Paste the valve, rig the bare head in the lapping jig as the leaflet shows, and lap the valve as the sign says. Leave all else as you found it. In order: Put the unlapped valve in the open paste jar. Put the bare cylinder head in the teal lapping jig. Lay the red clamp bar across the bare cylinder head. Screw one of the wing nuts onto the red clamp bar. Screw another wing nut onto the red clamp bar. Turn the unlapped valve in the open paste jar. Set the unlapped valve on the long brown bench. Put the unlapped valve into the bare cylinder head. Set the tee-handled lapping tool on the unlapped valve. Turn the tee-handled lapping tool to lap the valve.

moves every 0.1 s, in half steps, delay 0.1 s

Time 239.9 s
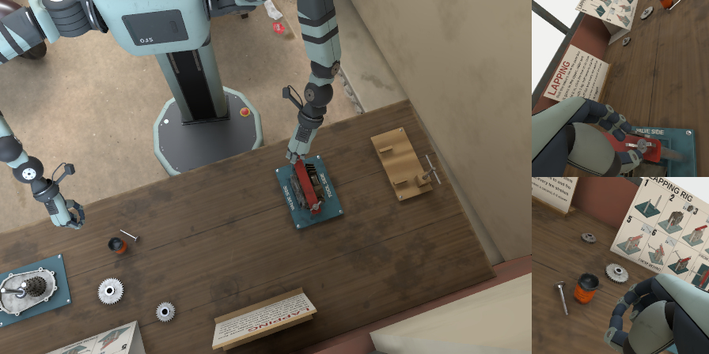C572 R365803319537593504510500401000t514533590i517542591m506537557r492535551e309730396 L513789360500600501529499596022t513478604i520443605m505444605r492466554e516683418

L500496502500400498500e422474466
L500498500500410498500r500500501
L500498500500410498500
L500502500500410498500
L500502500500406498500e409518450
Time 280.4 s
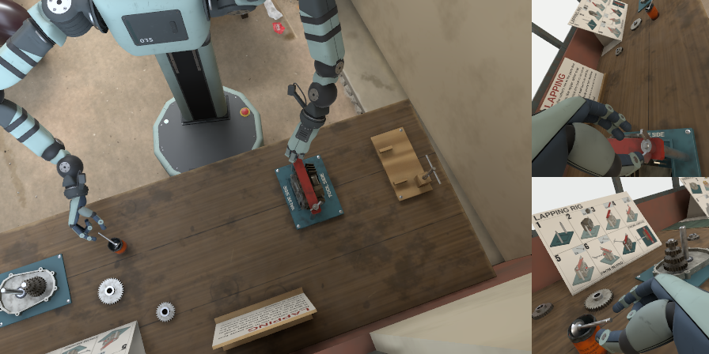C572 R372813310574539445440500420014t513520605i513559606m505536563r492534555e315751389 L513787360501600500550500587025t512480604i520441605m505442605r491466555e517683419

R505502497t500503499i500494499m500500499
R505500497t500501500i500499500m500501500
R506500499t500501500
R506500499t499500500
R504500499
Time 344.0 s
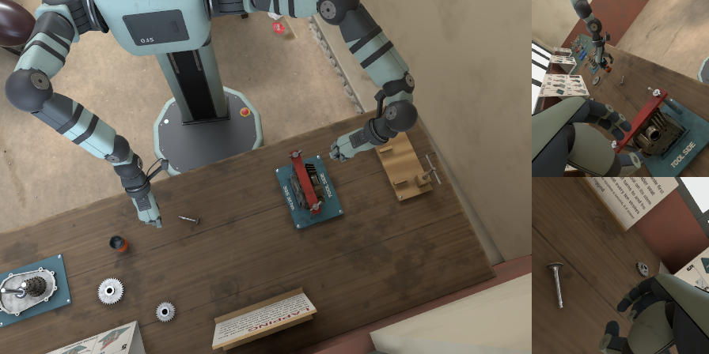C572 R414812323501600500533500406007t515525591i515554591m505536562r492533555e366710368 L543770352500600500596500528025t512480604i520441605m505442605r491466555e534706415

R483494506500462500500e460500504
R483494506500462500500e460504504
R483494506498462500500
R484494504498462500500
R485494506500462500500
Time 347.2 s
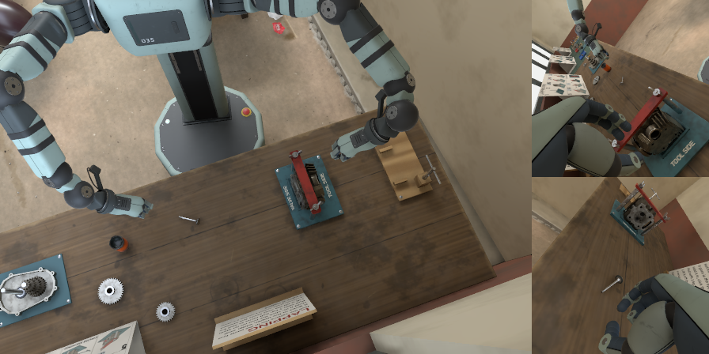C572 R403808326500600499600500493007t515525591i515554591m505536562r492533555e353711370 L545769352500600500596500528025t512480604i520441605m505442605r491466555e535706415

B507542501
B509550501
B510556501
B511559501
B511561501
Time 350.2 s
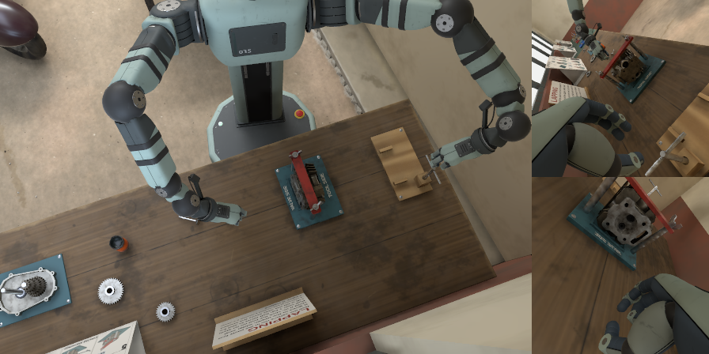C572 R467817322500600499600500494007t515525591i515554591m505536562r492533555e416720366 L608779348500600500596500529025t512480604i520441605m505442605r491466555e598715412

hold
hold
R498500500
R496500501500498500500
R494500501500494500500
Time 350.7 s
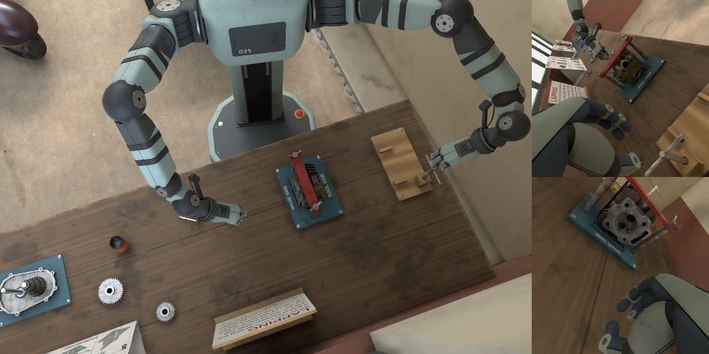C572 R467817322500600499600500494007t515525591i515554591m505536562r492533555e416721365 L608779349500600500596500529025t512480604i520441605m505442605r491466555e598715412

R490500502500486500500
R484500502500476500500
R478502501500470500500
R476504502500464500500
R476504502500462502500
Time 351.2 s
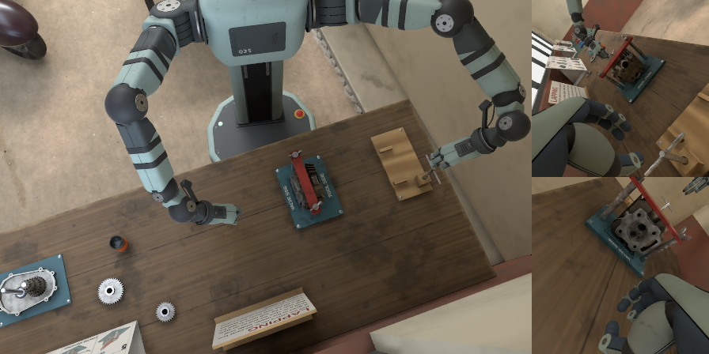C572 R463817322500600499599500512007t515525591i515554591m505536562r492533555e417722365 L608779349500600500596500529025t512480604i520441605m505442605r491466555e598715412

R474502502500462502500
R473502500500464500500
R471504501502464500500
R470506503502462500500
R468506504500462500500
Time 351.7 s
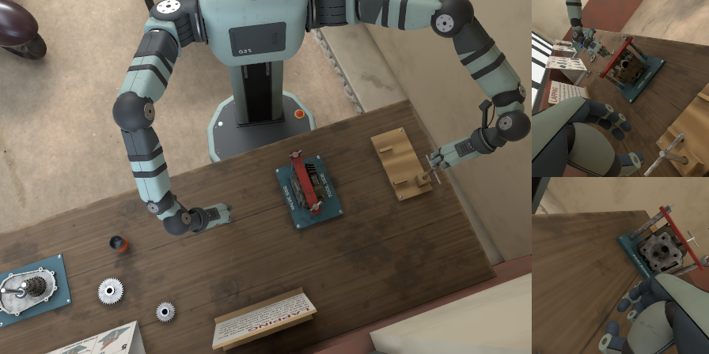C572 R456819322500600500588500548007t515525591i515554591m505536562r492533555e420729362 L608779349500600500596500529025t512480604i520441605m505442605r491466555e598715412

R466506502500464500500
R466508502500464500500
R464508503500462500500
R464508503500462500500
R462508503500464500500
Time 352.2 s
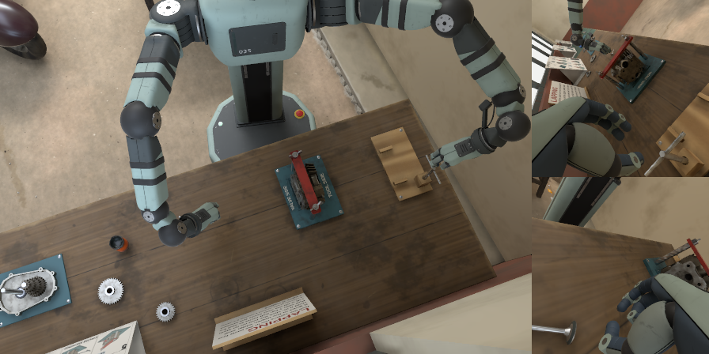C572 R447821321500600500567500574007t515525591i515554591m505536562r492533555e422736361 L608779349500600500596500529025t512480604i520441605m505442605r491466555e598715412

R462510503500464500500
R462508503500462500500
R462508503500462500500
R464510503500464500500
R468512504500470500500
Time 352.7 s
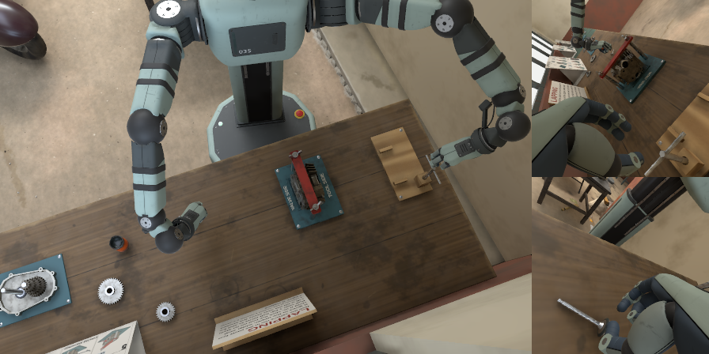C572 R439823321500600500542500591007t515525591i515554591m505536562r492533555e423742360 L608779349500600500596500529025t512480604i520441605m505442605r491466555e598715412

R474514504500478500500
R487516505500488500500
R495516503
R497508505500498500500
hold
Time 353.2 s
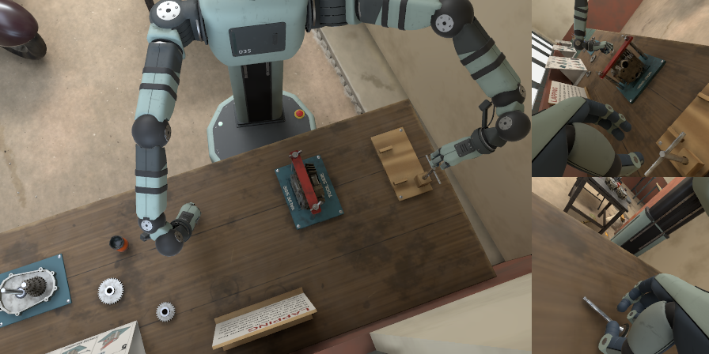C572 R435827321500600500529500596007t515525591i515554591m505536562r492533555e424748360 L608779349500600500596500529025t512480604i520441605m505442605r491466555e598715412

R499498504
hold
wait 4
R499502506
R500504508500498500500
R502506510
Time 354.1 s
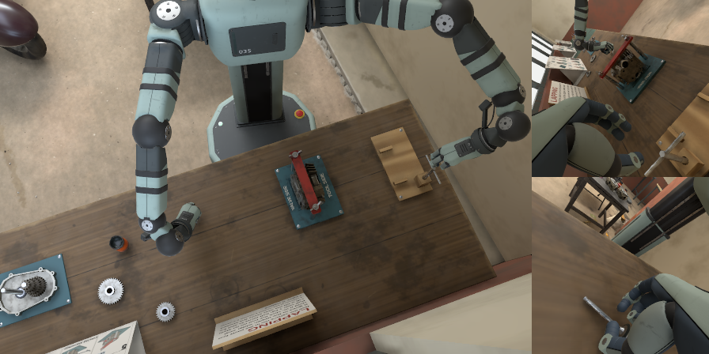C572 R435828322500600500528500596007t515525591i515554591m505536562r492533555e424749360 L608779349500600500596500529025t512480604i520441605m505442605r491466555e598715412

R502506510500496500500
hold
R499500504
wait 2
R499500502
R499504502
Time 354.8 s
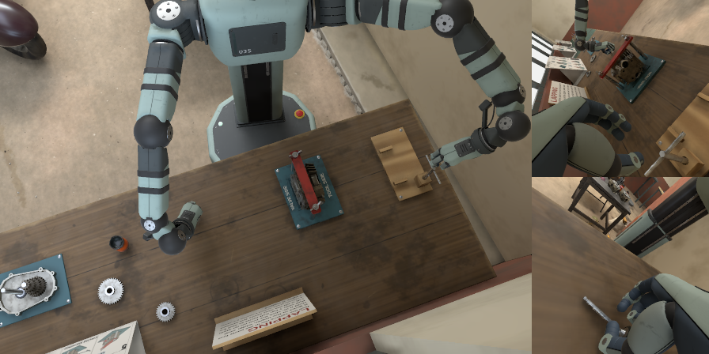C572 R436829323500600500526500596007t515525591i515554591m505536562r492533555e425749360 L608779349500600500596500529025t512480604i520441605m505442605r491466555e598715412

R497508505
R497510505
R499508504
R499508504
R499508504
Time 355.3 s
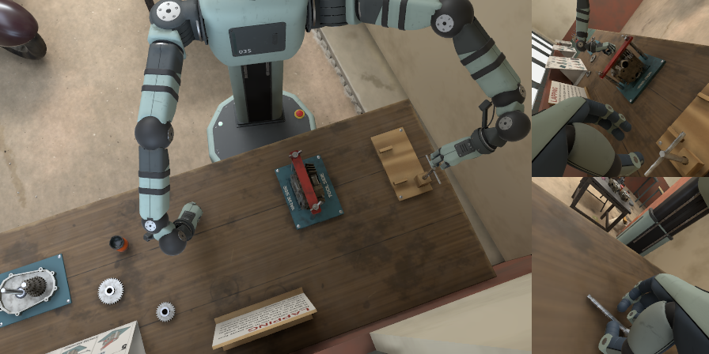C572 R435831323500600501527499596007t515525591i515554591m505536562r492533555e425751360 L608779349500600500596500529025t512480604i520441605m505442605r491466555e598715412

R499508504
R499506502
R497506503
R497498505r500500501
hold
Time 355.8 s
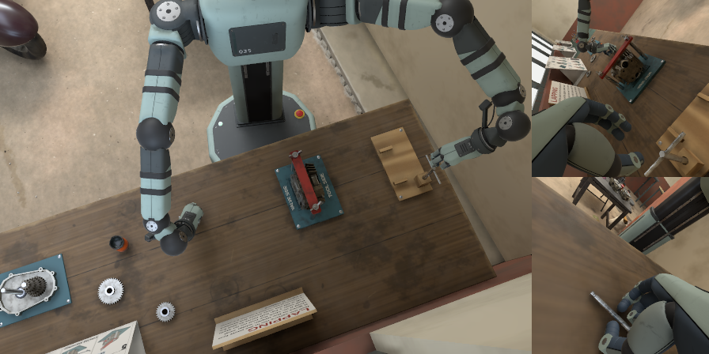C572 R436832323500600500526500596007t515525591i515553591m505536562r492534554e425753360 L608779349500600500596500529025t512480604i520441605m505442605r491466555e598715412

Rr500500502
Rr500500501
hold
hold
Rr500501500
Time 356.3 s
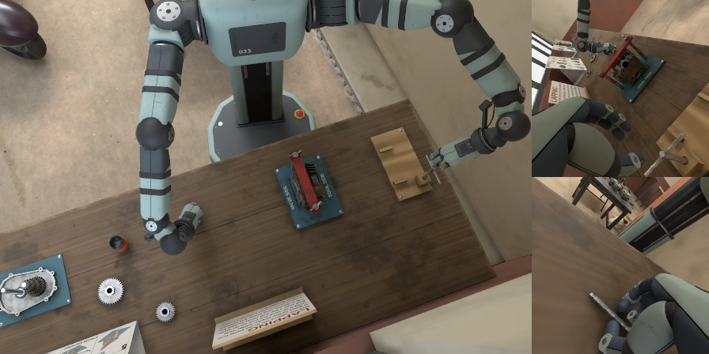C572 R436832323500600500527500596007t515525591i515553591m505536562r492533555e425752360 L608779349500600500596500529025t512480604i520441605m505442605r491466555e598715412

R499496502
R499492502t500501500i500499500
Rt500504500i500495501
R497496505
Ri500495500
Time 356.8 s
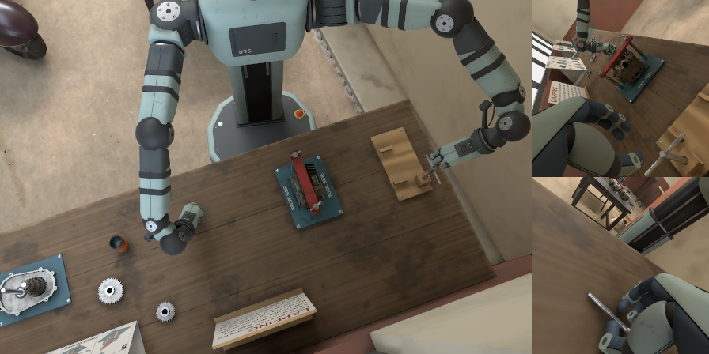C572 R436831322500600500526500596006t515526591i515553592m505536562r492534555e425751360 L608779349500600500596500529025t512480604i520441605m505442605r491466555e598715412

Rt500503500i501494500r500499500
Ri501494499
Rt500503500i501494499
Rt500503500
Rt500501499i500499499
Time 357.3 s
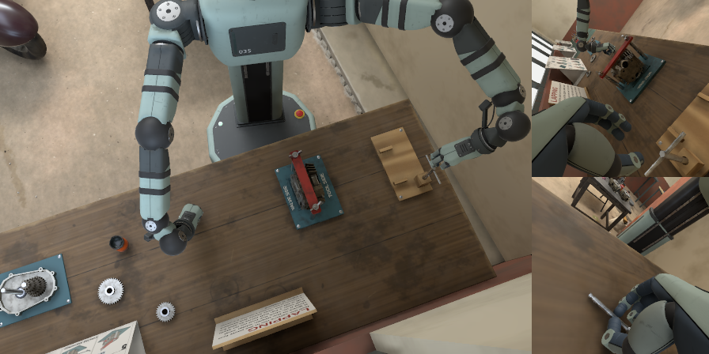C572 R435831323500600500527500596000t515530591i516544592m505536562r492533555e425751360 L608779349500600500596500529025t512480604i520441605m505442605r491466555e598715412

Rt500503497i500497498m500500498r500501498
Rt501504497i501496498m501500497r500500497
hold
R499498504i501495498m500500497r500500498
R499492504m500500497r500500498
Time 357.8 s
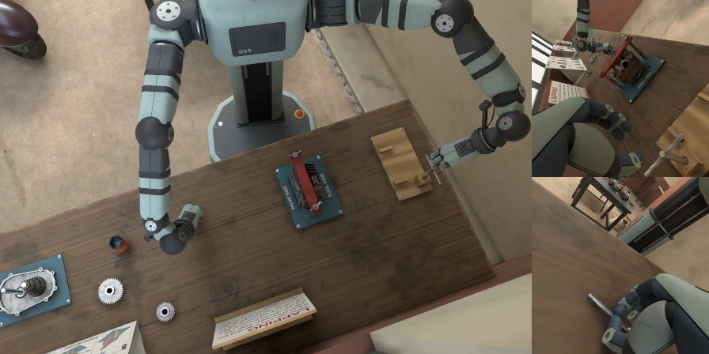C572 R436831323500600500527500596000t515531590i516544592m506536560r492534553e425751360 L608779349500600500596500529025t512480604i520441605m505442605r491466555e598715412

R499486502t500504498r500500498
R499476502
R497468505m500500497r500500498
R497460505
R499456502
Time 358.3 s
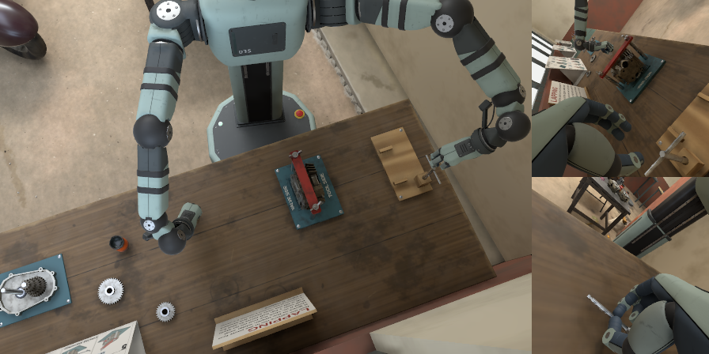C572 R436827323500600500527500596000t515531590i516543592m506536556r492534550e425747360 L608779349500600500596500529025t512480604i520441605m505442605r491466555e598715412

R499460502m500501498r500501498
R499470504
R497484505
hold
Rm500501499r500501499
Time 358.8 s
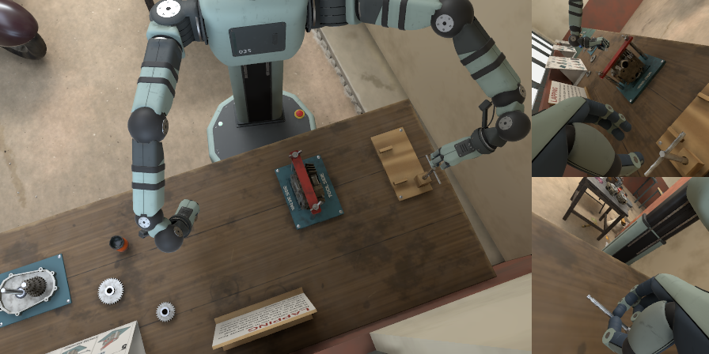C572 R435818323500600500526500596000t515531590i516543592m505537553r492535548e424740360 L608779349500600500596500529025t512480604i520441605m505442605r491466555e598715412

hold
R499498504500502500500
R503498503502506500500
R507498504503510497500
R516500506504518493500
R522500507508528490500
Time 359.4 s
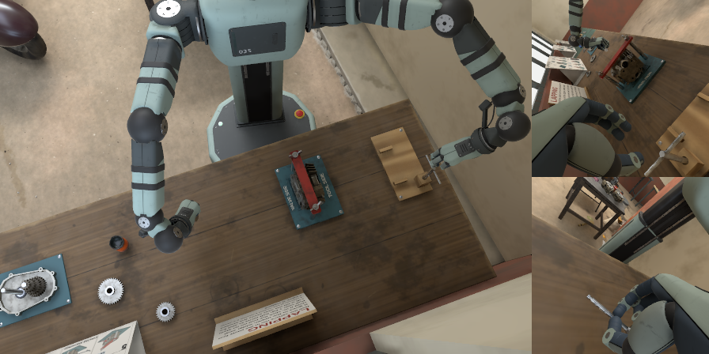C572 R437818323501600502530498595000t515531590i516543592m505538552r492536547e423741360 L608779349500600500596500529025t512480604i520441605m505442605r491466555e598715412

R527500508509534487500
R527500508511534487500
R529498507511534487500
R529498507510536489500
R529498507510536489500
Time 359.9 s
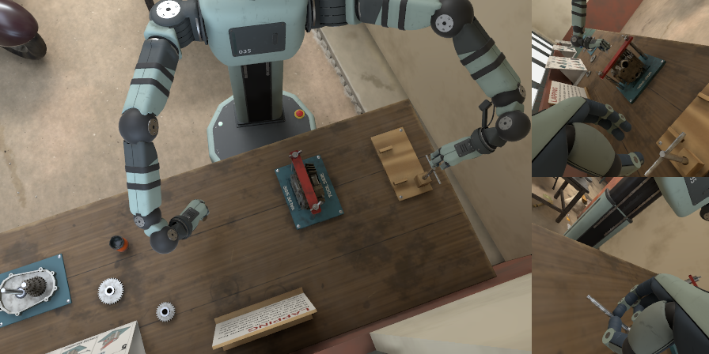C572 R444819324512599509554486583000t515531590i516543592m505538552r492536547e417743361 L608779349500600500596500529025t512480604i520441605m505442605r491466555e598715412

R529498507509534487500
R529500507511534487500
R529500507511536487500
R529500507509536487500
R529500507509536487500
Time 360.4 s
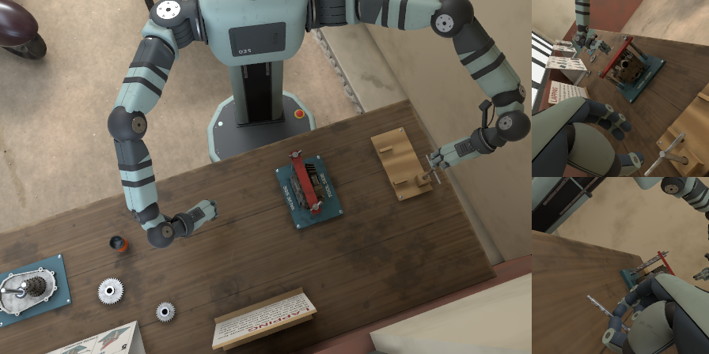C572 R453819325527595512577471557000t515531590i516543592m505538552r492536547e408745364 L608779349500600500596500529025t512480604i520441605m505442605r491466555e598715412

R529500507509534487500
R529500509511534487500
R529500509511536487500
R529500507511536487500
R529500507509534487500
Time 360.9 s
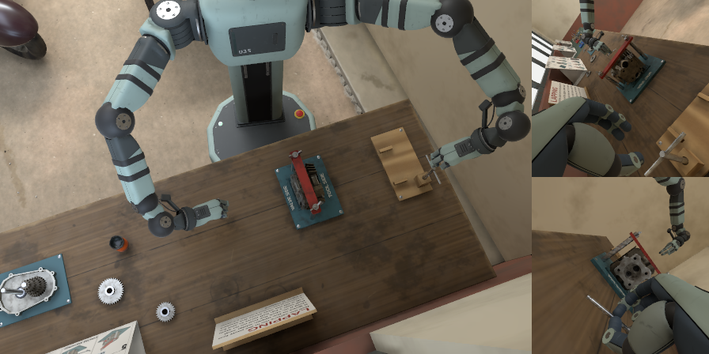C572 R461819327540591511586459531000t515531590i516543592m505538552r492536547e401746367 L608779349500600500596500529025t512480604i520441605m505442605r491466555e598715412

R529500509509534487500
R529500509509536487500
R529500509509536487500
R529500509511534487500
R531500509511534487500
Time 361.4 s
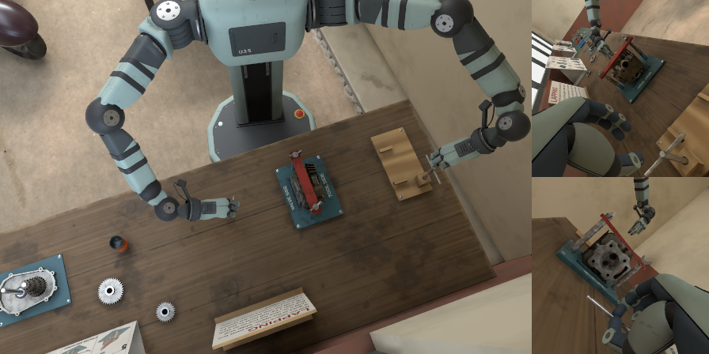C572 R469819328552585504585448499000t515531590i516543592m505538552r492536547e395748370 L608779349500600500596500529025t512480604i520441605m505442605r491466555e598715412

R531500509509536487500e481524515
R529500509510536489500
R529500509510534489500
R531498509509534487500
R531498509509536487500
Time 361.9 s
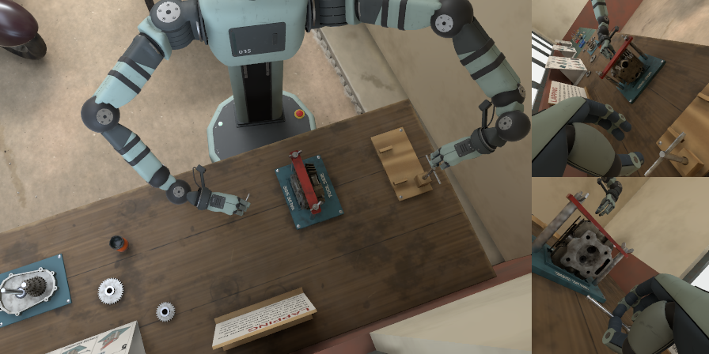C572 R478819330560579495575441468000t515531590i516543592m505538552r492536547e390753374 L608779349500600500596500529025t512480604i520441605m505442605r491466555e598715412

R531500509511536487500
R531500509511534487500
R531500509509534487500
R531500509509534487500
R531500511509536487500
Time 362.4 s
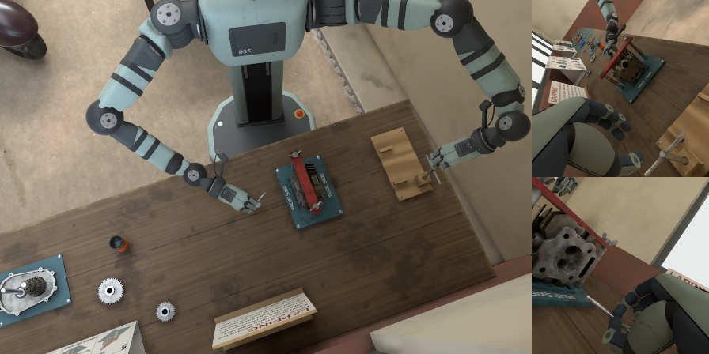C572 R487819331566573482553438442000t515531590i516543592m505538552r492536547e391760375 L608779349500600500596500529025t512480604i520441605m505442605r491466555e598715412

R531500511509536487500
R531500511510534489500
R531500509510534489500e536548497
R531498509510534489500e539552501
R525500508508528490500
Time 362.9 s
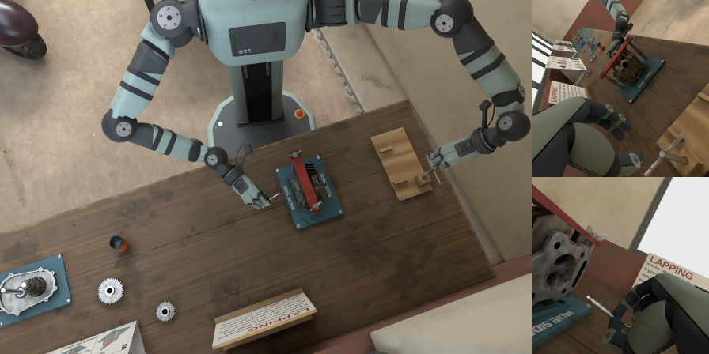C572 R496819332565568467523441423000t515531590i516543592m505538552r492536547e400773374 L608779349500600500596500529025t512480604i520441605m505442605r491466555e598715412

R516500506506520492500
R507500502
R500498502500504498500
hold
hold
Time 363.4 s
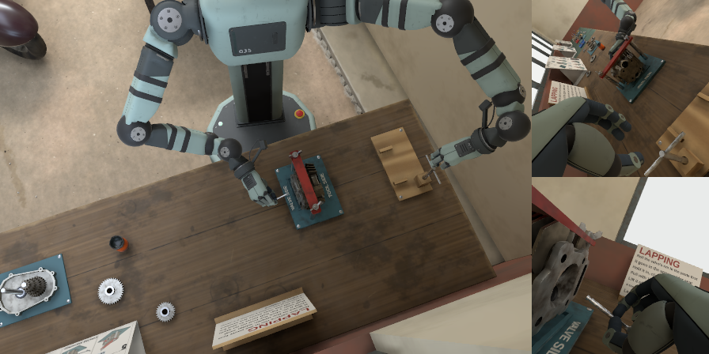C572 R499819333564567462511443418000t515531590i516543592m505538552r492536547e404777374 L608779349500600500596500529025t512480604i520441605m505442605r491466555e598715412

R498498500500500500500
hold
R503496503
R508492506
R515488511t502504499i501495497r500501500
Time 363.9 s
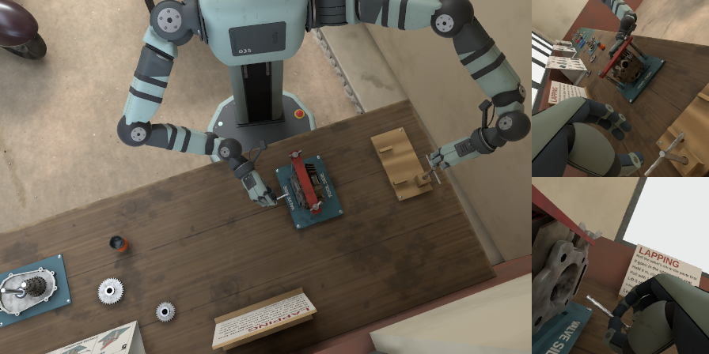C572 R499819333564567462510443418000t515531590i516543592m505538552r492536547e404777374 L608779349500600500596500529025t512480604i520441605m505442605r491466555e598715412

R519486512500498498500
R521486511
R521488509
R519490512
R517490510
